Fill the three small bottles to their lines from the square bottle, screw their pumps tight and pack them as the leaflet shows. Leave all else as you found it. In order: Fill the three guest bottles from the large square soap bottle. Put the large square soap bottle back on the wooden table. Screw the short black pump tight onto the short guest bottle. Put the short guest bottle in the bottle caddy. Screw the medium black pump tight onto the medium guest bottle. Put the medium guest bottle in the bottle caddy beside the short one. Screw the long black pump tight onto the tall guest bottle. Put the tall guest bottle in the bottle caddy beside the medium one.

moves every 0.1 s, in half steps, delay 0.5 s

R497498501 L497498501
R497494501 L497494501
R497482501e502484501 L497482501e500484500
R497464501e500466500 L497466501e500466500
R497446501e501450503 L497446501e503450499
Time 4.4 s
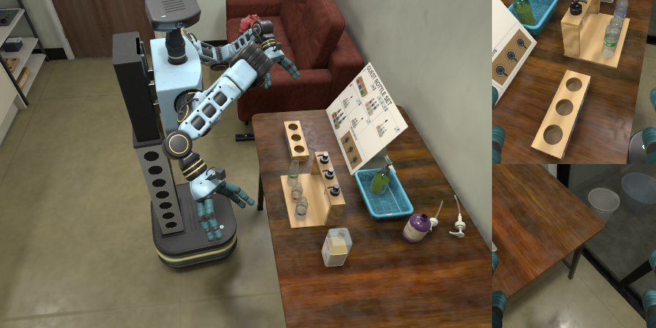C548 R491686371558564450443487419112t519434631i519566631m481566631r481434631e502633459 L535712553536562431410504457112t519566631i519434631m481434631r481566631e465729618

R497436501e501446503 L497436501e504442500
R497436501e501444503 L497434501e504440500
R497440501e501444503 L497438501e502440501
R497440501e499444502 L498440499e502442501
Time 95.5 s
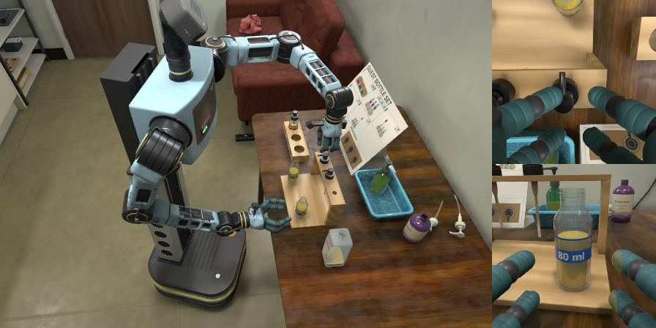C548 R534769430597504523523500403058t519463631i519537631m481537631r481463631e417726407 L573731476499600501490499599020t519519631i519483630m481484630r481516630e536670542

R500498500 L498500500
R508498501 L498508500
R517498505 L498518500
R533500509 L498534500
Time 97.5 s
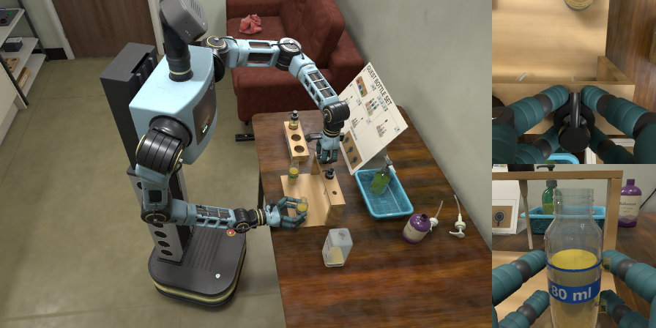C548 R549770433597504523523500403039t519473631i519528631m481527631r481473631e429730409 L573744475500600500489500599008t519512632i519488632m481486632r481515631e535675540

L495392493500514500500
L486398475500518500500
L473412453500520500500
L458440422500518500500
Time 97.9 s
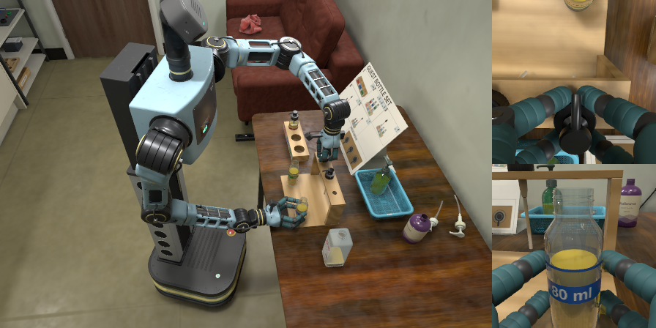C548 R549770433597504523523500403036t519474630i519526630m481526631r481474631e429730409 L573739475500600500490500599001t520509629i519491630m481489630r481512630e535673541

L444466399500518500500e520480426
L434486382502516502500
L431496375500514500500
L431504377500514500500
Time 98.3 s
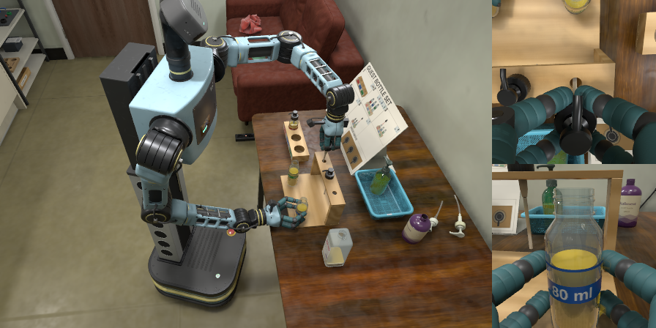C548 R549770433597504523523500403035t519475630i519526630m481526631r481474631e429730409 L572723473500600500497500600000t520508629i519492630m481490630r481512630e536667540

L436510386498512500500
L445520404498512500500
L456526424498510500500
L468526448
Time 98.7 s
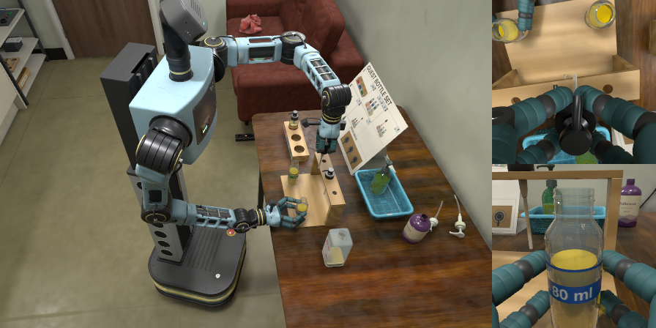C548 R549770433597504523523500403035t519475630i519526630m481526631r481474631e429730410 L563717457500600500507500600000t520508629i519492630m481490630r481512630e539664527

L481520468498504500500
L490512486
hold
hold
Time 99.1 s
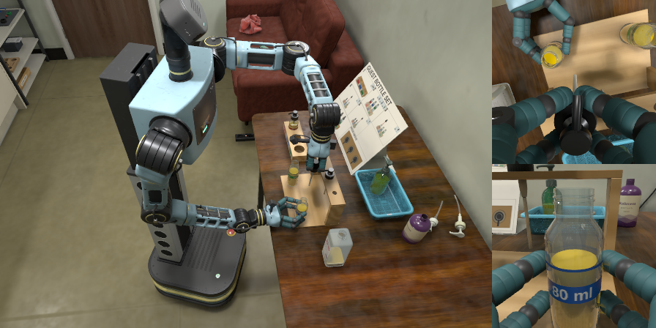C548 R549770433597504523523500403035t519475630i519526630m481526631r481474631e429730410 L553719439500600500514500599000t520508629i519492630m481490630r481512630e539665513

hold
hold
hold
hold
